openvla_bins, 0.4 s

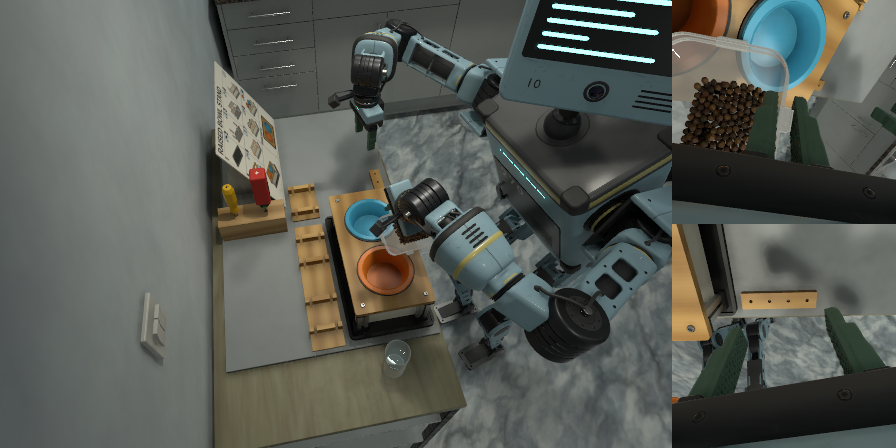R 80 -243 1168, 3 59 81, -38 -75 55, 68. L 131 -27 990, -16 6 98, -35 -94 0, 12. Base. Camera 1858, -2 -59 -81

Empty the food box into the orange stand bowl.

128 128 128 128 128 128 159 120 139 124 164 149 112 0 128 128 128
